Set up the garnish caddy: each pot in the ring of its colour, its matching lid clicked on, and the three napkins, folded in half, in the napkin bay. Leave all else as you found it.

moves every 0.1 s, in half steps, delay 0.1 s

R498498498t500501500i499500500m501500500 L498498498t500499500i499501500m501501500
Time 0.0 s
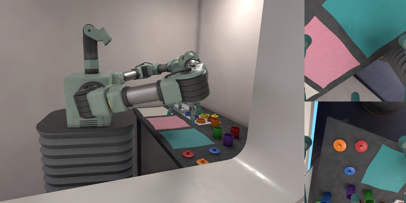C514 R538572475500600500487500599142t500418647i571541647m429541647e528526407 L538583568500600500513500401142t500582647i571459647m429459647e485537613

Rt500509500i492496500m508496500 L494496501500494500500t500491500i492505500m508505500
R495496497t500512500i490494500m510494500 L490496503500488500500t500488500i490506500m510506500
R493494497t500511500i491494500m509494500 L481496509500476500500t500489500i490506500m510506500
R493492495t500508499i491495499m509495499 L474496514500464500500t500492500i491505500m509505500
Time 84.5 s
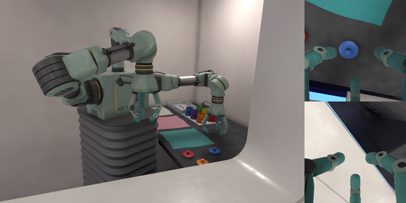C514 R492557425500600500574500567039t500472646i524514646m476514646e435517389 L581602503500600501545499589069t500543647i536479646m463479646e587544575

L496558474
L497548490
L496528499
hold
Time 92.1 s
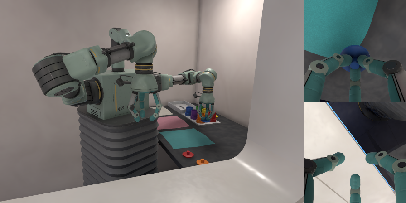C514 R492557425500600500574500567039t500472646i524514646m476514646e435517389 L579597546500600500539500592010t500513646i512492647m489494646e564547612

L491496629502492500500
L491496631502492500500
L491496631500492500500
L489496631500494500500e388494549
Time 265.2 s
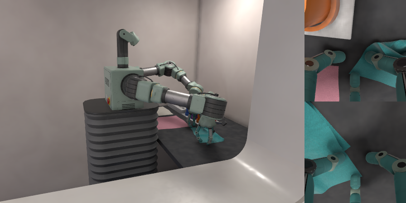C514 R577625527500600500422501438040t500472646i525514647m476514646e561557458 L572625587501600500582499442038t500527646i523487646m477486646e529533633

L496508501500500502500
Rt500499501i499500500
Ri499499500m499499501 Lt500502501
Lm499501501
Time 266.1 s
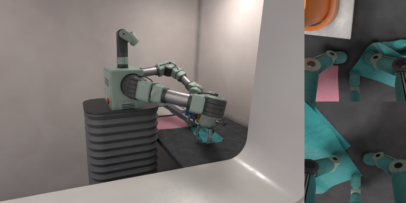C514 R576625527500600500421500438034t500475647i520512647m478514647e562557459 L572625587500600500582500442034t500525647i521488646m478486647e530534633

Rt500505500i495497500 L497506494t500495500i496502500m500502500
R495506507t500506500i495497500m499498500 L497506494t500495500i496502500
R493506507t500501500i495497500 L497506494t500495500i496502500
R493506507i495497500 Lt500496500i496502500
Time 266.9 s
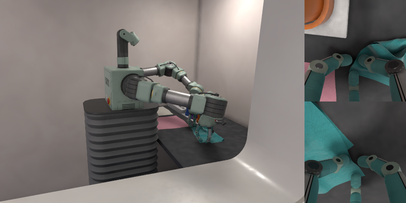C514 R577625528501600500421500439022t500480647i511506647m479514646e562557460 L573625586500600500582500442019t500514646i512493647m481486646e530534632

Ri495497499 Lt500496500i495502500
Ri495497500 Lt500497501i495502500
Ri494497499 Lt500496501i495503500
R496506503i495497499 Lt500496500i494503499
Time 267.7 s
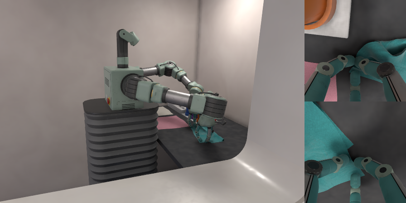C514 R576625528501600499421500439019t500480647i506503648m478513647e562557460 L573625586500600501582500442010t500506648i508496648m479488647e530533632

R496504503t500520490i476487480m524486487 Lt500489494i485509491m513507495
Rt500520490i479488481m523487486 Lt500481488i475515481m523513488
Rt500517491i484489486m517490490 Lt500476484i469518474m527515483
Rt500511494i495496496 Lt500478485m519511487
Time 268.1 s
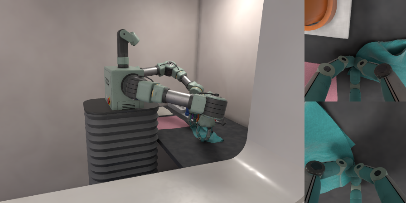C514 R576626529500600499421500439006t500492642i486493633m493506640e562558461 L573625586500600501582500442001t500503647i506495648m488493643e530533632

Rt500509496i500499503m508492495 Li470519475
Rt500495506i520511518m490502508 L498498500500500500500m516511489
Rt500500505i521512517m490502508 L498498502
Rt500504504i518510514m492501507
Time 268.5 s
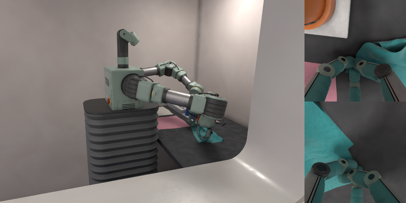C514 R576626528500600500421500439005t500494643i483490633m496505640e562558460 L573625586500600500582500442000t500502646i506495648m491493642e530533632

Rt500506502i514507510m499499503
Rm501497501
Rm503495500
Rm504494499
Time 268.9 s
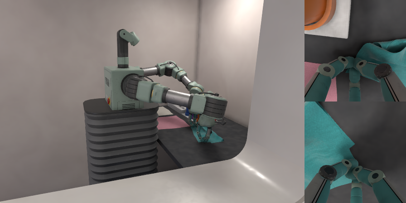C514 R576625529500600500421500439004t500497647i487497638m490509647e562557460 L573625586500600501582500442000t500502646i505495648m491493642e530533632

R496506501m504494499
Rm505494499
Rm505493499
R498506498m505493499
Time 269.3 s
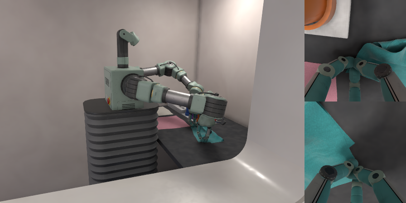C514 R576625529500600500421500439003t500496648i487498639m492509648e562557460 L573625586500600501582500442000t500502646i505495648m491493642e530533632

Rt500504498i511502507m503494498
Rt500513493i502496501m513488491 L498498500
R497504496t500521487i494492493m522483482
Rt500525484i490489488m527480477
R497504496t500523484
R496504499t500522485i495492494m521480481
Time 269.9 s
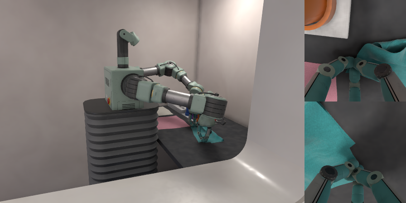C514 R576625529500600500421500438003t500499647i482495634m498509645e562557460 L573625586500600500582500442000t500502646i505495648m491493642e530533632

R496504499i500496499m519479481
hold
hold
hold
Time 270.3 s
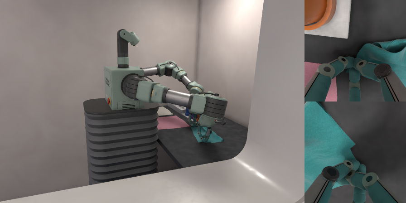C514 R577625529501600500421501438007t500501646i478488630m501510644e562557460 L573625586500600501582500442000t500502646i505495648m491493643e530533632

R493506497
hold
hold
hold
hold
hold
hold
Rt500520486
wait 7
Rt500520486
hold
hold
R493506497
hold
hold
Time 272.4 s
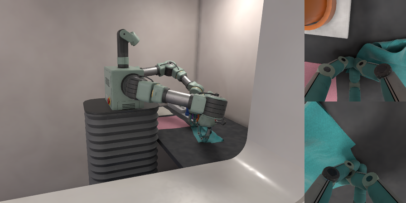C514 R577625529501600500421501439008t500501646i478489629m502511644e562557460 L573625586500600501582500442000t500502646i505495648m491493643e530533632

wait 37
R493498497m519482482 L496492501
R493490497t500510492i510504507m512486488 L496484501
R494482499t500485501i536520518m488500501 L498478500
R496472501t500453505i559532519m452520512 L498474500
R496470503t500445503i560534517m444523511 L496474501
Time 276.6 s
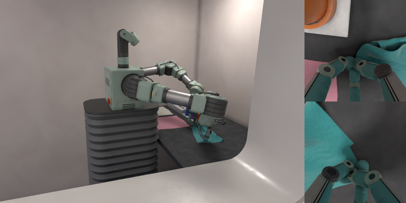C514 R576624528500600500421500439004t500496645i487492633m506509639e562557460 L573623586500600501582500442000t500502646i506495648m491493643e530532632

R498470502t500463500i546526509m463515504 L496474503
R498472502t500481498i525514499m477507499 L496474503
R498472502t500492498 L498474502
R498472500t500497498 L496476501
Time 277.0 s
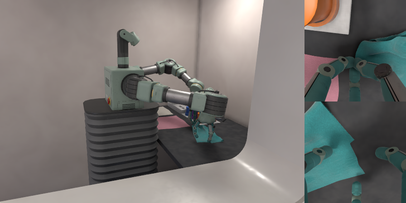C514 R576620529500600500421500439082t500449648i541524647m458526647e563554460 L573619586500600500582500442000t500502646i506495648m491493643e529529632

R498472500 L496476501
R498472500i501501500 L496476501
R496474503 L498476500
R496480503 L498482500
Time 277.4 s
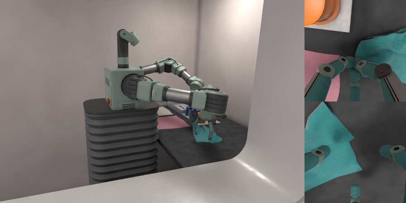C514 R576616529500600500421500439089t500447647i546526647m454527647e563552460 L573615586500600501582500442000t500502646i506495648m491493643e528527633

hold
hold
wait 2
R493500507500504500500t500508500i493496500m507496500
R486502514500506500500t500512500i490494500m510494500
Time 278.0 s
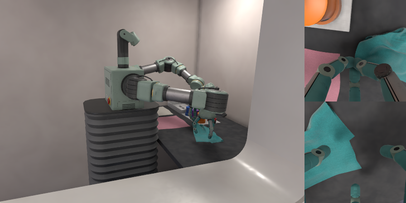C514 R576614529500600500421500439089t500447647i546526647m454527647e563551460 L573614586500600501582500442000t500502646i506495648m491493643e528526633

R477504524500512500500t500512500i490494500m510494500
R472508532500516500500t500512500i490494500m510494500
R463516540500520500500t500510500i490494500m510494500
R460524544500522500500t500506499i492496499m507496499
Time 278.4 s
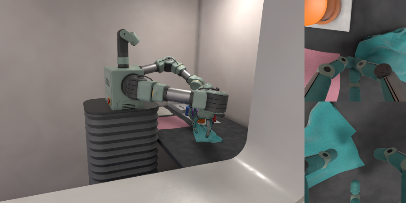C514 R574615532500600500418500443065t500461647i536521647m465521647e564552463 L573614586500600501582500442000t500502646i506495648m491493643e528526633

R463530540500520500500t500502500i498499500m502499500
R470534533500516500500t500504499i495497499m505497499
R481532521t500511497i487492495m513492496
R488526512500506500500t500502500i497498500m503498500 L496496501
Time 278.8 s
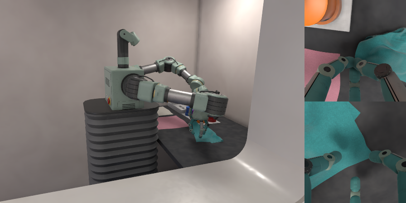C514 R568620538500600500412500453051t500467646i529517646m471517646e566557469 L573614586500600501582500442000t500502646i506495648m491493643e528526633

R493516505t500498501i502501501m498501501
R494506503
Rt500497501
hold
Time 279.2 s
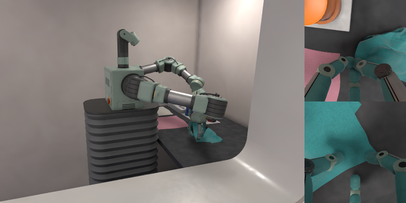C514 R567624540500600500411499455044t500469646i526515646m474515646e566560470 L573614586500600501582500442000t500502646i506495648m491493643e528525633

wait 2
R498500500
R498504500
R498506500
hold
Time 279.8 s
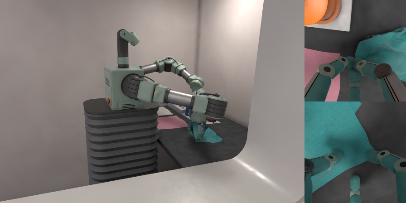C514 R567624540500600500411500455047t500468647i527516646m473516646e566560470 L573614586500600501582500442000t500502646i506495648m491493643e528525633

R496504503
R496504503
R496506501
hold
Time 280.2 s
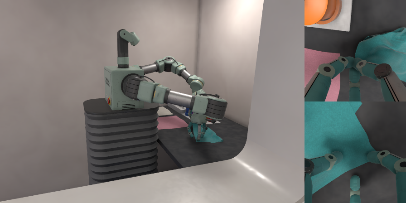C514 R567625540500600500411500455047t500468647i527516646m473516646e566561470 L573614586500600501582500442000t500502646i506495648m491493643e528525633

hold
Ri501501500 L500494500
R498504500500500500500 L502490500
L504482497
Ri501501501 L507476495
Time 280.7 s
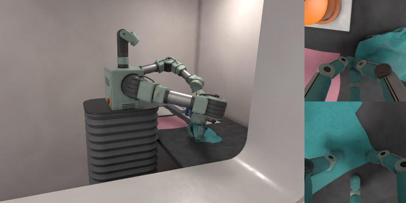C514 R567625540500600500411500455047t500468646i527516646m473516646e566561470 L573613586500600501582500442000t500502646i506495648m491493643e528525632

R496502501 L511468492
L515464490
L518462487
L520464485
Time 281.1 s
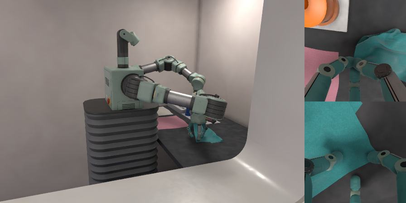C514 R567625540500600500411500455047t500469646i527516646m473516646e566561470 L575609585500600501582500442000t500502646i506495648m491493643e528523631

Ri502500501 L524466484
Rt500499500 L524468484
L522472485
L520476487
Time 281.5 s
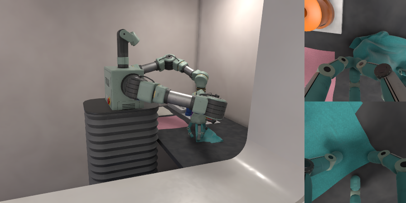C514 R567625540500600500411500455047t500468646i528516646m473516646e566561470 L579604582500600501582500442000t500502646i506495648m491493643e529521626

L517482489
L511486492
Rt500500501 L506490497
hold
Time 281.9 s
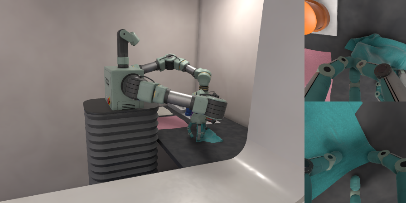C514 R567625540500600500411500455048t500467646i528516646m473516646e566561470 L582601579500600501582500442000t500502646i505495648m491494643e530521623

hold
Ri502501501
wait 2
L500496498498500500500
L505494495
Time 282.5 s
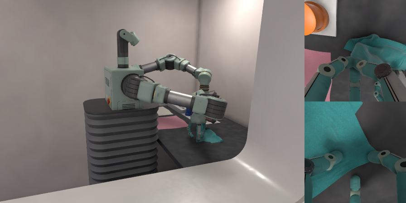C514 R567625540500600500411500455048t500468647i528516647m473516646e566561470 L583600579500600501582500442000t500502646i505495648m491494643e530521622

L513490490
Rt500500499 L520488485
L528488482
L533488477
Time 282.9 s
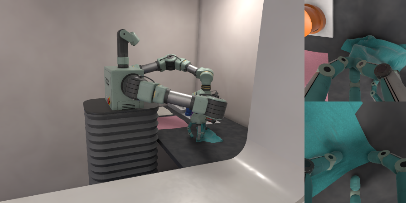C514 R567625540500600500411500455048t500468647i528516647m473516646e566561470 L585599577500600500582500442000t500502646i505495648m491494643e531521620

Rt500501500 L537490474
L536492472500502498500
L533494475
L529496479
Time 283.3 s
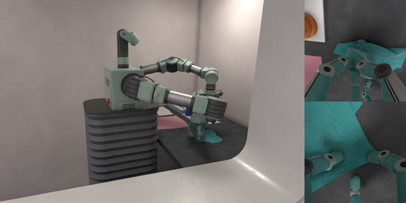C514 R567625540500600500411500455048t500468646i528516646m473516646e566561470 L592598573500600500582500442000t500502646i505495648m491494643e533524611

L522498485
L514498488
L507498493
Rt500501501i502500502
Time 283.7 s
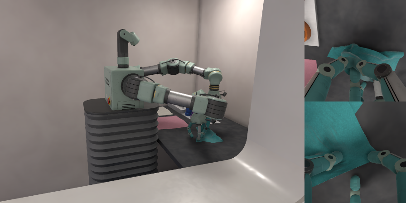C514 R567625540500600500411500455047t500468646i528516646m473516646e566561470 L596598570500600500581500442000t500502646i506495648m491494643e534527604

hold
hold
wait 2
Rt500507499i495497500m504498500 L494498501
Ri494497499 L492498499
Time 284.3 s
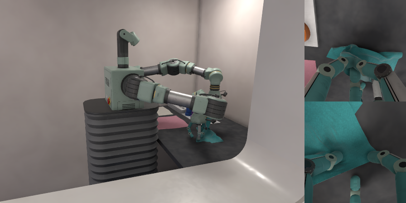C514 R567625540500600500411500455047t500468647i527516647m473516646e566561470 L596598570501600500581499442000t500502646i506495648m491494643e534528603

Rt500507499i494496499m504498500 L490498498
Rt500506499i498499499m504498500 L488496498
Rt500505500m504498500 L488496498
R496502503t500505500m504498500 L488496500
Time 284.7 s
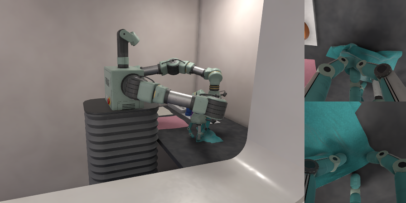C514 R567625540500600499411500455038t500476647i526515647m477513646e566561470 L595598569501600500581499442000t500502646i506495648m491494642e534527604

Rt500505500i500499500m504497500 L488498498
Rt500506500i500499500m504497500 L486498498
Rt500506500m504497500 L486498498
Rt500500499m504498500 L486498498
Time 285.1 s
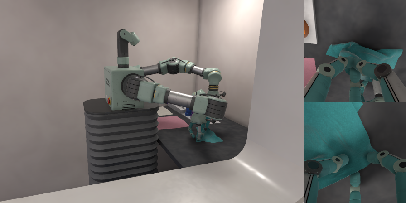C514 R567625540501600500411500455032t500479647i526515647m482510646e566561470 L594598568501600500581499442000t500502646i506495648m491494642e534526605

Rt500499499m504498500 L487498496
Rm504498500 L487498496
Rm504498500 L487496496
Rm504498500 L490496498
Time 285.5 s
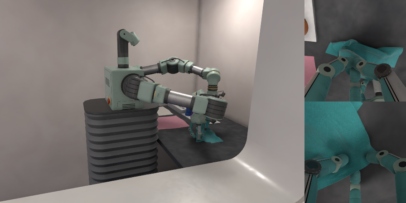C514 R567625540500600500411500455029t500478647i526514646m486508647e566561470 L593598568501600500581499442000t500502646i506495648m491494642e534525606

Rm504497500
Rm504497500 L492498501
Rm504497500
Rm505497500
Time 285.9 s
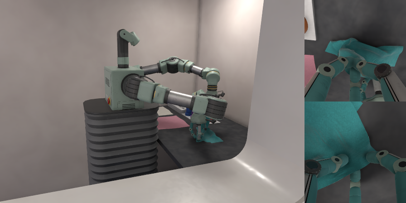C514 R567625540500600500411500455026t500478647i526514646m490506647e566561470 L592598567501600500581499442000t500502646i506495648m491494642e533525606

Rm505497500
Rm506497499
Rm506497499 L498498500
Rm506497499
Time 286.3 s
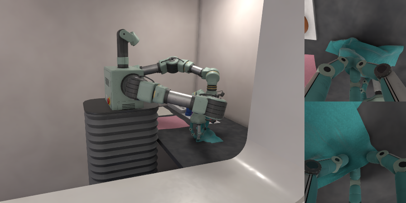C514 R567625540500600500411500455023t500479646i526515647m494503647e566561470 L591598567501600500581499442000t500502646i506495648m491494642e533525606

Rm506497499
Rt500505498i494497498m506497496
Rt500513495i483491493m516491488
Rt500520490i474485487m522487480
